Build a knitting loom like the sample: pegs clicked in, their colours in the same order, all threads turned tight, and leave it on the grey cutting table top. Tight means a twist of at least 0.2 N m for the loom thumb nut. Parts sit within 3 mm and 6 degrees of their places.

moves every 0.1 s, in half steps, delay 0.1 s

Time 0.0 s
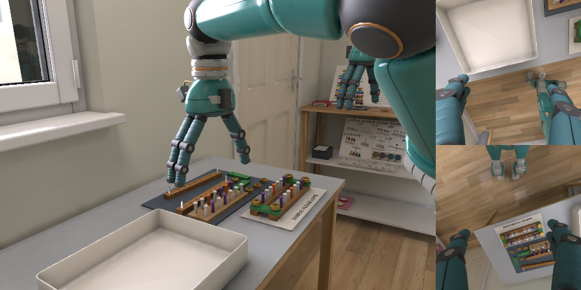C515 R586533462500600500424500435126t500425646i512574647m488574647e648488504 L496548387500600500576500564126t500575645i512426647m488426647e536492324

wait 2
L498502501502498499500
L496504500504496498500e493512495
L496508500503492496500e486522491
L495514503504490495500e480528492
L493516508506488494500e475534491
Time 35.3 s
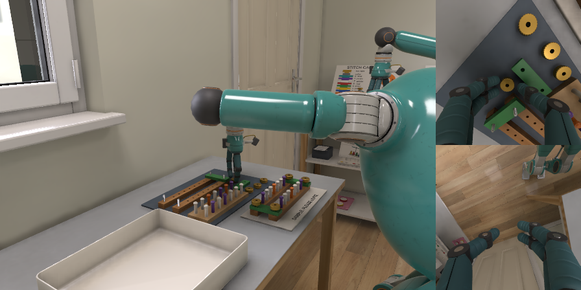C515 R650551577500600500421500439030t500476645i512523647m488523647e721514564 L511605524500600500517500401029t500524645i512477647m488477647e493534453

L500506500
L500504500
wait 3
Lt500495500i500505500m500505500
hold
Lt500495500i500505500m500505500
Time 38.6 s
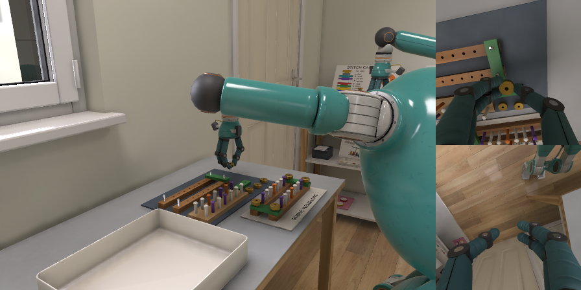C515 R650551577500600500421500439030t500476645i512523647m488523647e721513564 L507591522500600500561500579015t500516644i512484646m488483646e494525449

L493500497501416502500
L493500497501416502500e500494493
L495500496500418500500
L495500496500418500500
L495498499500418500500
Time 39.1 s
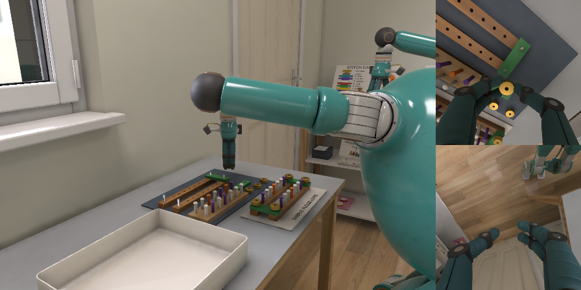C515 R650551577500600500421500439030t500476645i512523647m488523647e721514564 L505592521500600500487500599015t500516644i512484646m488483646e494524448

L495500499500418500500e501494497
L496500498501418502500
L496498498501418502500
L495500496500418500500
L493500497500416500500e502492499
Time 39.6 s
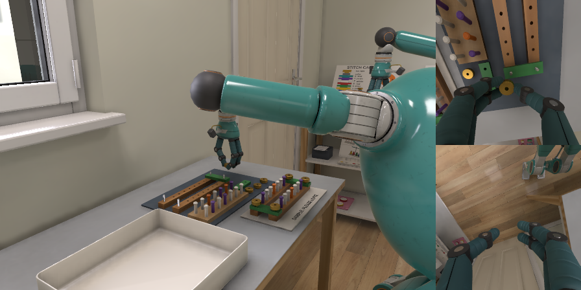C515 R650551577500600500421500439030t500476645i512523647m488523647e721514564 L504591520500600500421500561015t500516644i512484646m488483646e494524447

L496500498500416500500
L496500498500418500500
L495500496500418500500
L495500496501416502500
L496500498501418502500e502492499
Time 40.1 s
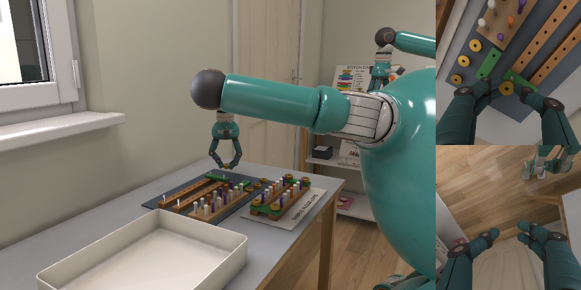C515 R650551577500600500421500439030t500476645i512523647m488523647e721514564 L503592519500600500401500486015t500516644i512484646m488483646e494522446

L497502499500418500500
L497502499500418500500
L496502498500418500500
L493504497501426502500t500480491
L493508497501442502500
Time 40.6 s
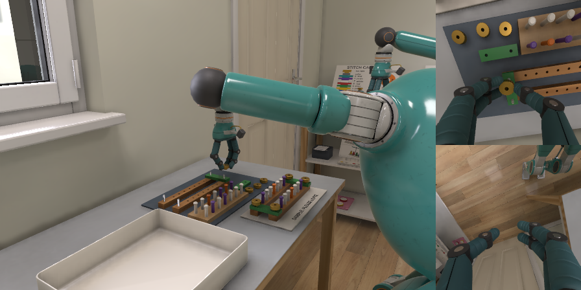C515 R650551577500600500421500439030t500476645i512523647m488523647e721514564 L502592519500600500438500422015t500516644i512484646m488483646e494522446

L496512498500464500500
L499514498500484500500
L500512500
L500508500
hold
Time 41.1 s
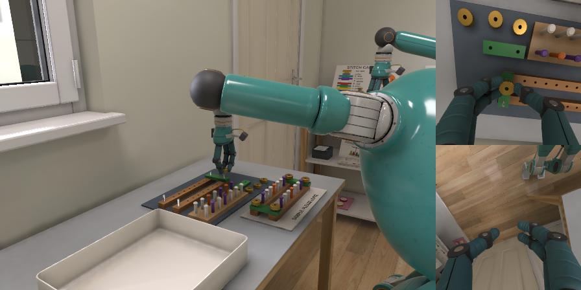C515 R650551577500600500421500439030t500476645i512523647m488523647e721514564 L501595519500600500452500412015t500516644i512484646m488483646e494523446

hold
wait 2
L500506500
L502512499
L502514499e501496502
L500512500
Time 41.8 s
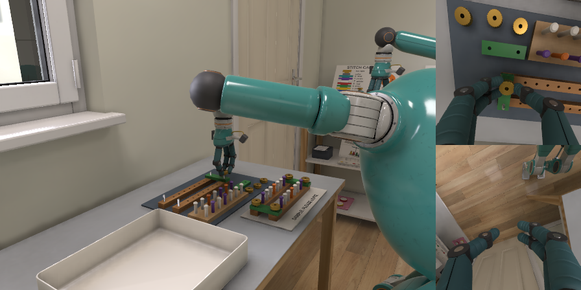C515 R650551577500600500421500439030t500476645i512523647m488523647e721514564 L501597519500600500452500412015t500516644i512484646m488483646e494523446

L500512500
L500510500
hold
hold
L497504499499544498500
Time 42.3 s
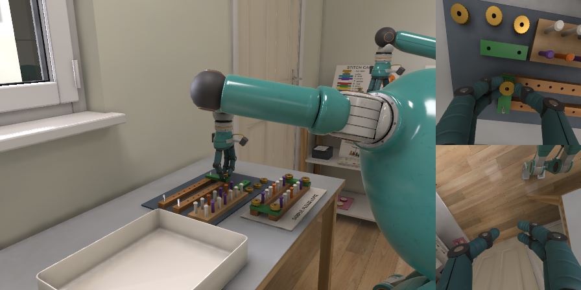C515 R650551577500600500421500439030t500476645i512523647m488523647e721514564 L501599519500600500452500412015t500516645i512484646m488484646e494523447

L497504499499590498500
L497504499500606500500
L497504499500606500500
L497504499498608501500e500502504
L498504501498606501500
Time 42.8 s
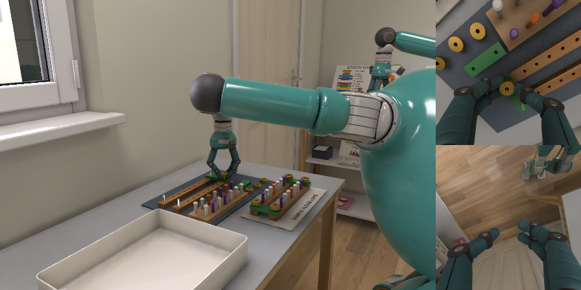C515 R650551577500600500421500439030t500476645i512523647m488523647e721514564 L501599519500600500401500486015t500516645i512484646m488484646e493525446

L498504501499608498500
L497504499499608498500
L498504501498606501500e500500500
L498504501498606501500
L498504501500608500500
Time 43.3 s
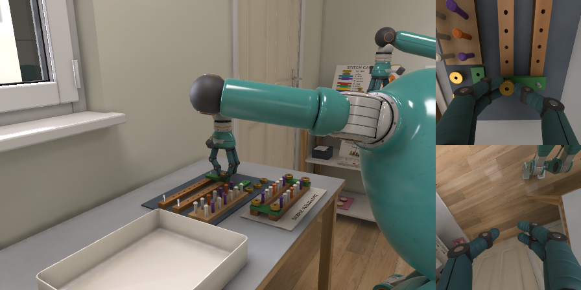C515 R650551577500600500421500439030t500476645i512523647m488523647e721514564 L501599519500600500435500576015t500516645i512484646m488484646e493526447

L500504500500606500500
L500504500500608500500
L500504500500608500500e501500502
L500504500500608500500
L500504500500608500500
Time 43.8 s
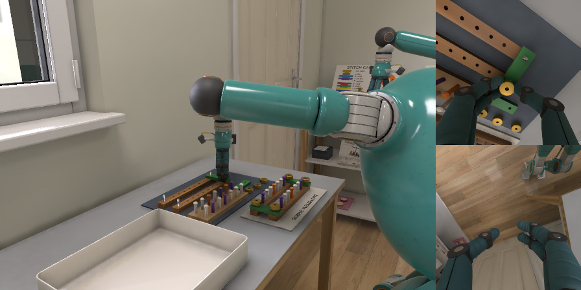C515 R650551577500600500421500439030t500476645i512523647m488523647e721514564 L501599520500600501530499595015t500516645i512484646m488484646e493527447

L500504500498606501500
L502504499498606501500
L502504499500608500500e498502501
L502504499499606498500
L502504499499606498500
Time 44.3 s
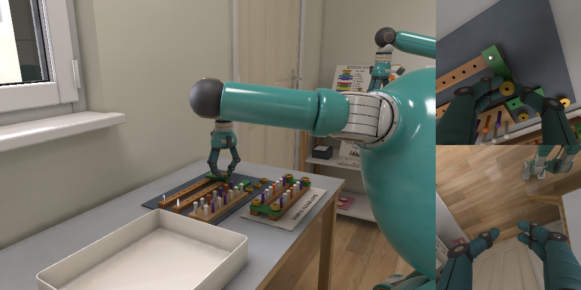C515 R650551577500600500421500439030t500476645i512523647m488523647e721514564 L502599519500600500597500526015t500516645i512484646m488484646e493528447

L500504500499608498500e499500498
L501504497500608500500
L501504497500606500500
L499504498499606498500
L500504500499606498500e499502498
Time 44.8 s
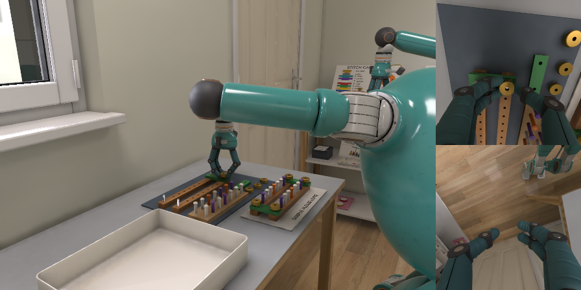C515 R650551577500600500421500439030t500476645i512523647m488523647e721514564 L501599519500600500574500432015t500516645i512484646m488484646e493529446

L500504500499608498500
L500504500500604500500
L500504500500578500500
L500504500499552498500
L500504500499528498500
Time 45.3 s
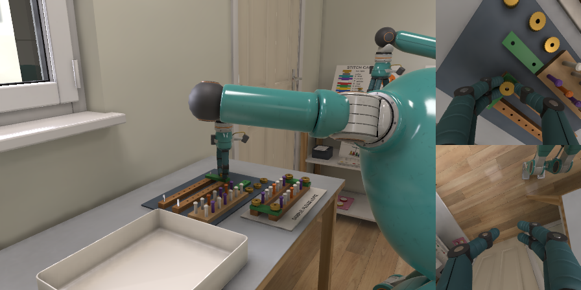C515 R650551577500600500421500439030t500476645i512523647m488523647e721514564 L501599519500600501502501400015t500516645i512484646m488484646e493529445

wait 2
Lt500485494i500512496m500513496
Lt500495498i500504499m500505499
L502504499498498501500t500501500i500499500m500499500
L502502499t500502500i500498500m500498500
L502484499t500503500i500497500m500497500
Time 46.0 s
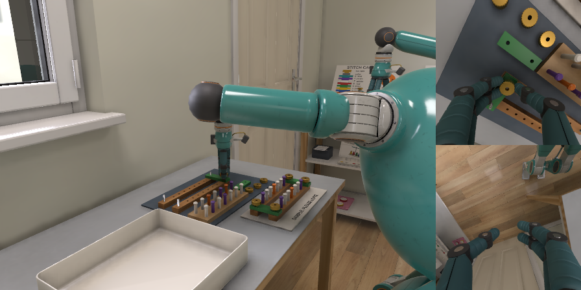C515 R650551577500600500421500439030t500476645i512523647m488523647e721514564 L501599519500600500499500400018t500518645i512483646m488482646e493529446

Re498500501 L503464498500494500500t500503500i500496500m500497500e502478496
L508460498500472500500t500503500i500497500m500497500
L514472496500446500500
L519486496500428500500t500502500i500498500m500498500
L519494496500422500500t500502500
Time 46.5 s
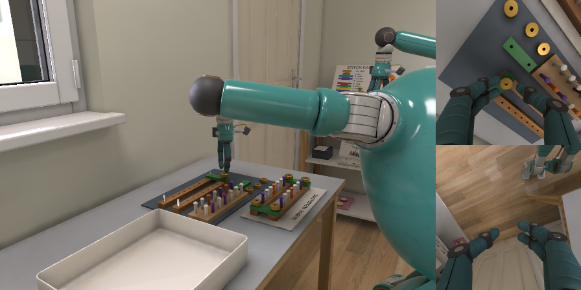C515 R650551577500600500421500439030t500476645i512523647m488523647e721514564 L504592518500600500527500404026t500522645i512479646m488479646e493526445

L519498496500420500500m500499500
L520500495500418500500e502490499
L522500494501418502500
L522500494501418502500
L519500493502416499500
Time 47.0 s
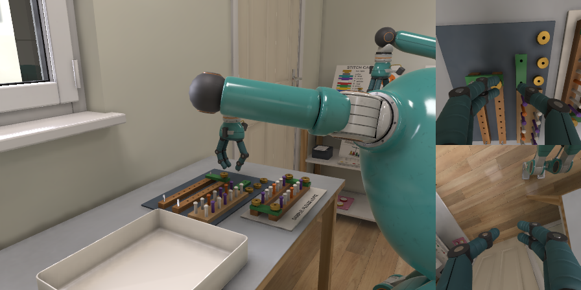C515 R650551577500600500421500439030t500476645i512523647m488523647e721514564 L509592517499600500586500450029t500524645i512478646m488478646e493524444

L519500493502418499500
L520500495500418500500e502492503
L520500495500418500500e502492503
L522500494500418500500e501496502
L522500494500418500500e501496502
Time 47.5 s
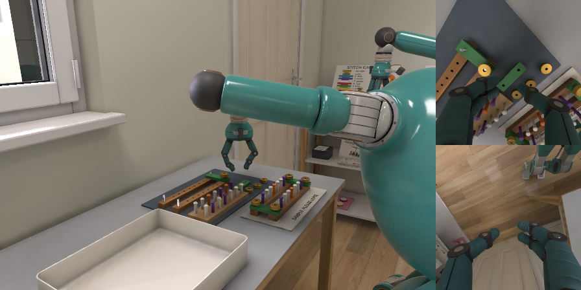C515 R650551577500600500421500439030t500476645i512523647m488523647e721514564 L515592515500600500597500525029t500524645i512478646m488478646e493523444

L520500495500418500500e501494502
L519500493500418500500e502494503
L520500495500418500500
L522500494500418500500
L522500494500418500500
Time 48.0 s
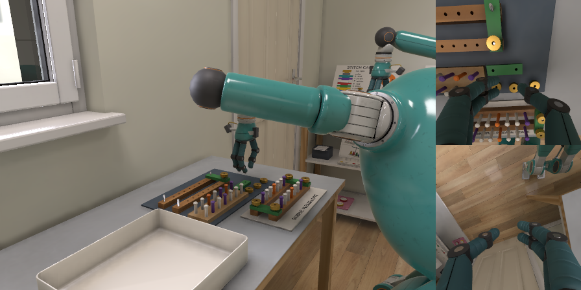C515 R650551577500600500421500439030t500476645i512523647m488523647e721514564 L521592513500600500551500586029t500524645i512478646m488478646e494522445

L520500495500418500500
L519502496501418502500e502490503
L518504494500422500500
L516508495500436500500
L512514497500454500500
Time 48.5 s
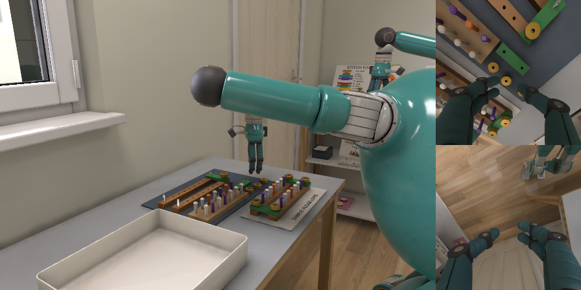C515 R650551577500600500421500439030t500476645i512523647m488523647e721514564 L526592512500600500478500598029t500524645i512478646m488478646e494521446

L508516498500476500500
L503514498500492500500
L500510500
hold
hold
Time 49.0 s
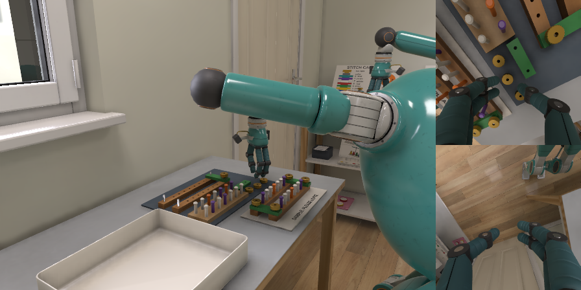C515 R650551577500600500421500439030t500476645i512523647m488523647e721514564 L527596511500600500463500593029t500524645i512478646m488478646e494522447

hold
hold
L504520502
L507538503
L505544501
L503540501
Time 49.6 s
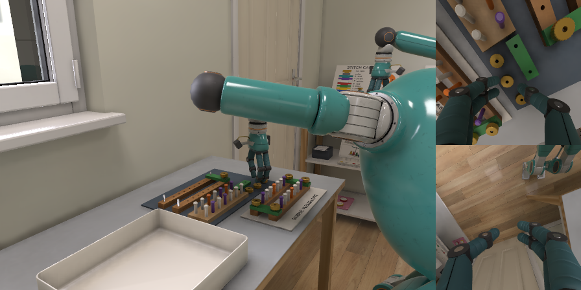C515 R650551577500600500421500439030t500476645i512523647m488523647e721514564 L528602512500600500463500593029t500524645i512478646m488478646e493525449

L500528500
L500514500
L500506500
L500504500
hold
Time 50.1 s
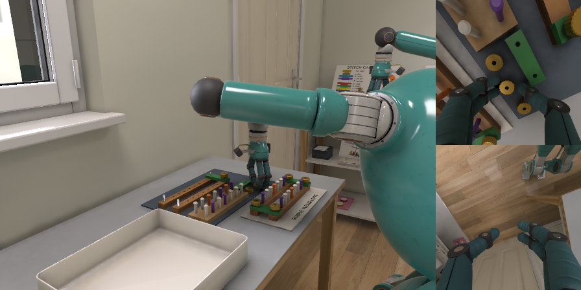C515 R650551577500600500421500439030t500476645i512523647m488523647e721514564 L528606512500600500463500593029t500524645i512478646m488478646e493527449

hold
hold
Lt500496500i500504500m500504500
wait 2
Lt500496500i500504500m500504500
Lm500504500
Lt500496500i500504500m500504500
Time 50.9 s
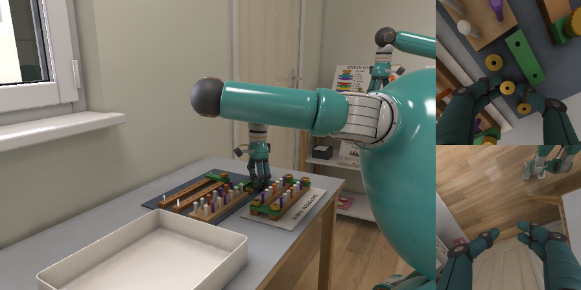C515 R650551577500600500421500439030t500476645i512523647m488523647e721514564 L528606512500600500463500593020t500519645i512482646m488482646e493527449

Lt500496499i500503499m500502499
Lt500485494i500511496m500510496
Lt500475487i500519492m500518492
Lt500475487i500520492m500519492
L500488500m500519492
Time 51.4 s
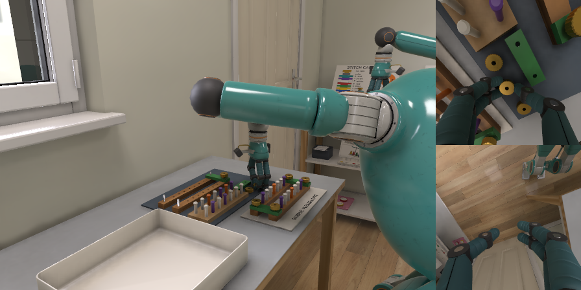C515 R650551577500600500421500439030t500476645i512523647m488523647e721514564 L528607512500600500463500593015t500516644i512483646m488484646e493528449

L500468500i500520491
L497446502500496500500i500521491m500520492e504470491
L489430504500488500500e504460484
L479440508500468500500
L468468512500442500500
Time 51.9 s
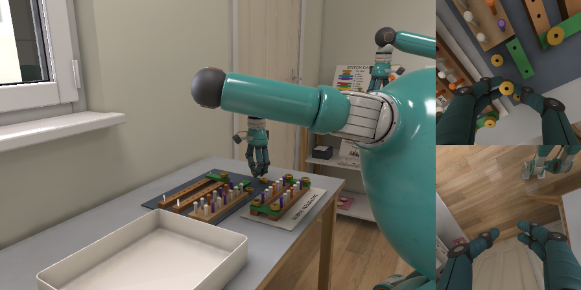C515 R650551577500600500421500439030t500476645i512523647m488523647e721514564 L526593513500600500452500588015t500516644i512483646m488484646e494521447

L461490516500424500500
L456500517500418500500
L456502517500418500500
L455500518501418502500e501494502
L455500518501420502500
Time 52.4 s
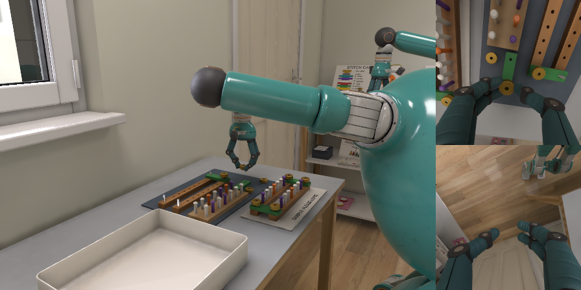C515 R650551577500600500421500439030t500476645i512523647m488523647e721514564 L514592517500600500405500530015t500516644i512483646m488484646e494521447

L455500518500418500500
L454500516500418500500
L454500516501418502500
L456500517501418502500
L456500517501420502500e503496517
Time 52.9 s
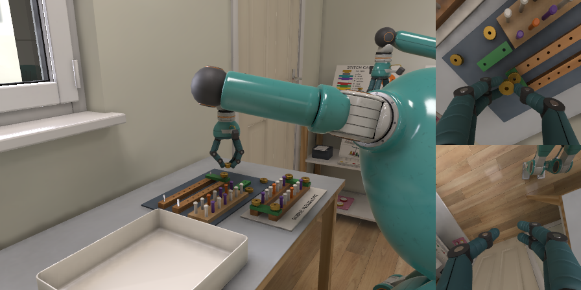C515 R650551577500600500421500439030t500476645i512523647m488523647e721514564 L502592522500600500411500454015t500516644i512483646m488484646e494521449

L455500518501420502500
L455498518500420500500
L460504515500428500500
L470512513501444502500
L481516507501464502500
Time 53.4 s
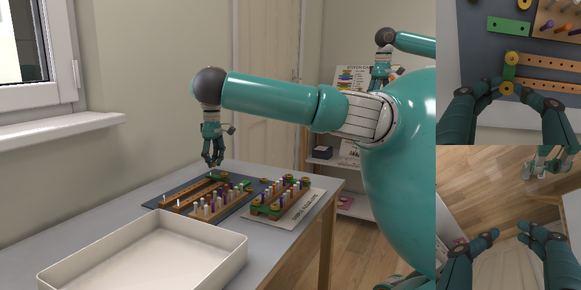C515 R650551577500600500421500439030t500476645i512523647m488523647e721514564 L491593526500600500460500408015t500516644i512483646m488484646e495522453

L492516502
L498512501500498500500
L500506500
L500502500t500478490
hold
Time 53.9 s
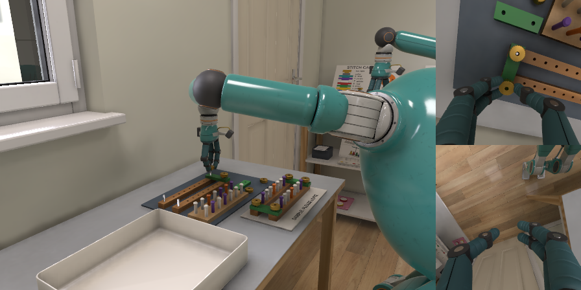C515 R650551577500600500421500439030t500476645i512523647m488523647e721514564 L489596527500600500466500406015t500516644i512483646m488484646e495523454

hold
hold
L502506499
L502510499i500519492m500518493
L502512499t500478490m500517493
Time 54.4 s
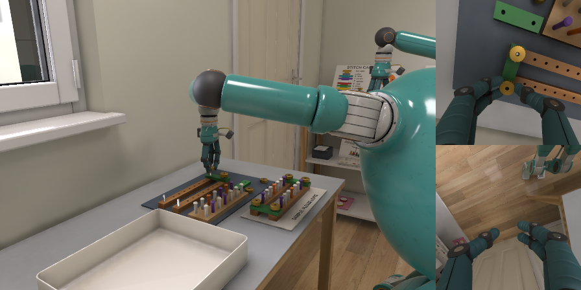C515 R650551577500600500421500439030t500476645i512523647m488523647e721514564 L490597527500600500466500406015t500517644i512484646m488485646e495524454

L502512499
L500512500t500479490
L500512500i500518492
hold
hold
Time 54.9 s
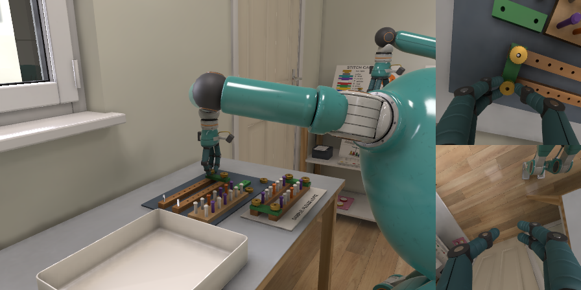C515 R650551577500600500421500439030t500476645i512523647m488523647e721514564 L490599527500600500466500406015t500517644i512484645m488485646e494525454

hold
L500504500500544500500
L498504501500588500500e500502500
L498504501499604498500
L498504501497606499500
L498504501498608501500
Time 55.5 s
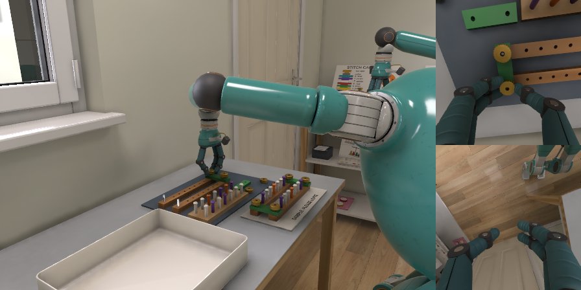C515 R650551577500600500421500439030t500476645i512523647m488523647e721514564 L490599527500600500418501443015t500517644i512484645m488485646e494526454

L498504501500608500500
L498504501500608500500e498502501
L498504501498606501500
L498504501498608501500
L498504501499606498500
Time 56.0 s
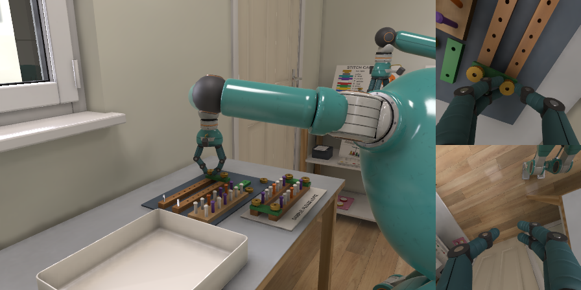C515 R650551577500600500421500439030t500476645i512523647m488523647e721514564 L490599527500600500408500539015t500517644i512484645m488485646e494527454

L500504500499606498500
L501504502500608500500e500500500
L501504502500606500500
L501504502500606500500
L500504500500606500500
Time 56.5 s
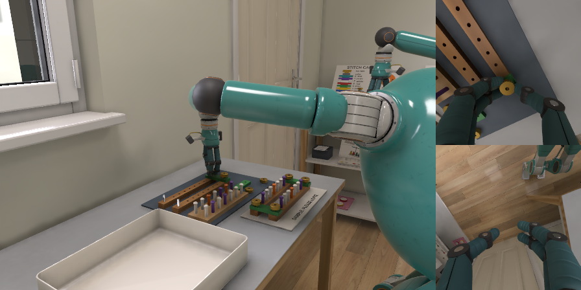C515 R650551577500600500421500439030t500476645i512523647m488523647e721514564 L490599527500600500483500599015t500517644i512484645m488485646e494528454

L500504500500608500500
L500504500500608500500e499504498
L500504500500608500500
L502504499500606500500
L502504499500608500500e500498500
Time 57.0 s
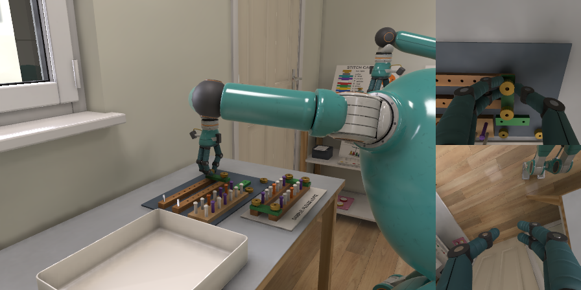C515 R650551577500600500421500439030t500476645i512523647m488523647e721514564 L490599527500600500574500567015t500517644i512484645m488485646e494530454

L500504500499608498500
L500504500499608498500
L502504499500606500500
L501504497500606500500
L499504498499608498500
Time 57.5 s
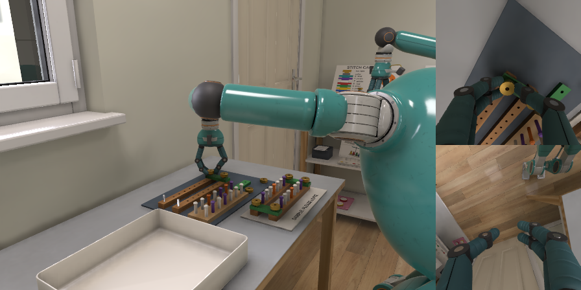C515 R650551577500600500421500439030t500476645i512523647m488523647e721514564 L490599527500600501596500474015t500517644i512484645m488485646e493530453

L499504498497608499500
L499504498500606500500e499500503
L499504498500602500500
L499504498499580498500
L500504500497552499500
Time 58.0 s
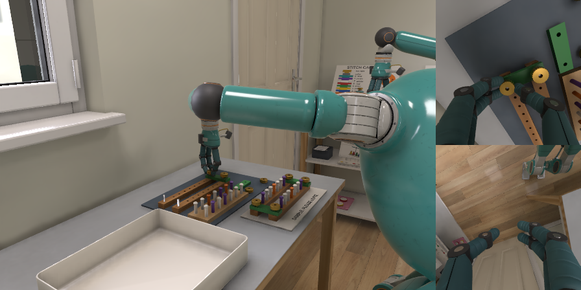C515 R650551577500600500421500439030t500476645i512523647m488523647e721514564 L490599527500600501533501405015t500517644i512484645m488485646e493531452

L500504500498526501500
L500504500500510500500
hold
hold
Lt500483493i500514495m500513495
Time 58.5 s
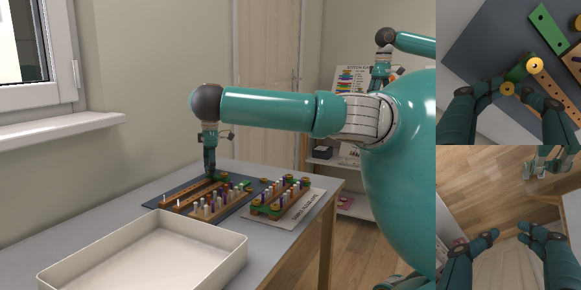C515 R650551577500600500421500439030t500476645i512523647m488523647e721514564 L490599527500600500516500401015t500517644i512484645m488485646e493531453

L500504500500498500500t500494498i500505499m500505499
Lt500501500i500499500m500499500
L502502499t500502500i500498500m500498500
L502482499t500503500i500497500m500497500
L503462498499494498500t500503500i500496500m500496500
L508460498500470500500t500509500i500492500m500491500
